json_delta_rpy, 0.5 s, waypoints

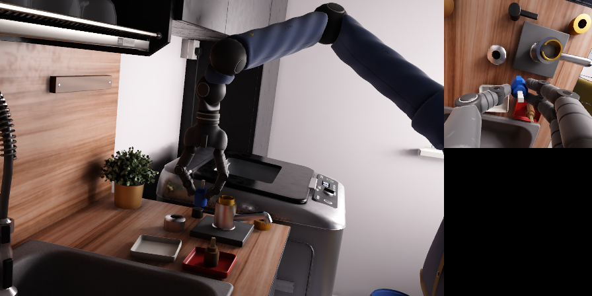R 730 -162 143, -1 1 -100, -98 -19 1, 25, tips 0 -24 176, 15 23 178, -15 23 178. Camera 400 975 490, 24 -95 -19, -96 -26 11

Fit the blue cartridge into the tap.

{"arm": {"position": {"x": -38.1, "y": -66.0, "z": 17.5}, "rotation": {"roll": 0.0, "pitch": 0.7, "yaw": 48.6}, "grip": 0.07, "thumb": {"thumb_x": 0.0, "thumb_y": 12.3, "thumb_z": -4.3}, "index": {"index_x": 0.0, "index_y": -10.7, "index_z": -3.1}, "middle": {"middle_x": 0.0, "middle_y": -9.5, "middle_z": -2.7}}}
